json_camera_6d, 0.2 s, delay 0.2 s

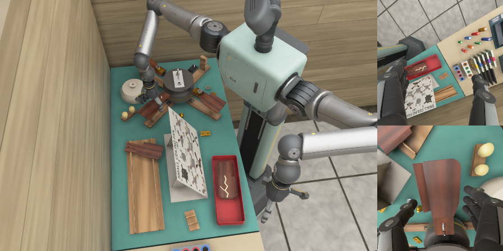R -193 -113 1795, 2 58 81, -78 -50 37, 95, tips 0 -57 145, 23 55 147, 0 55 147, -23 55 147. L 289 261 1175, 1 56 83, -44 75 -50, 126, tips 0 76 145, 23 -74 147, 0 -74 147, -23 -74 147. Base. Camera 1565, 0 -56 -83
{"right": {"position": [-0.193, -0.113, 1.795], "rotation": [-0.623, 0.644, -0.445, -0.782, -0.498, 0.375], "gripper": 0.095, "thumb": [0.000, -0.057, 0.145], "index": [0.023, 0.055, 0.147], "middle": [0.000, 0.055, 0.147], "ring": [-0.023, 0.055, 0.147]}, "left": {"position": [0.289, 0.261, 1.175], "rotation": [0.898, 0.363, -0.250, -0.441, 0.748, -0.497], "gripper": 0.126, "thumb": [0.000, 0.076, 0.145], "index": [0.023, -0.074, 0.147], "middle": [0.000, -0.074, 0.147], "ring": [-0.023, -0.074, 0.147]}, "base": [0.000, 0.000, 0.000]}

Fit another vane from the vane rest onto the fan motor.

{"right": {"position": [-0.198, -0.121, 1.765], "rotation": [-0.760, 0.532, -0.373, -0.650, -0.612, 0.451], "gripper": 0.095, "thumb": [0.000, -0.058, 0.145], "index": [0.023, 0.056, 0.147], "middle": [0.000, 0.055, 0.147], "ring": [-0.023, 0.056, 0.147]}, "left": {"position": [0.289, 0.261, 1.175], "rotation": [0.898, 0.363, -0.250, -0.441, 0.747, -0.497], "gripper": 0.126, "thumb": [0.000, 0.076, 0.145], "index": [0.023, -0.074, 0.147], "middle": [0.000, -0.074, 0.147], "ring": [-0.023, -0.074, 0.147]}, "base": [0.000, 0.000, 0.000]}
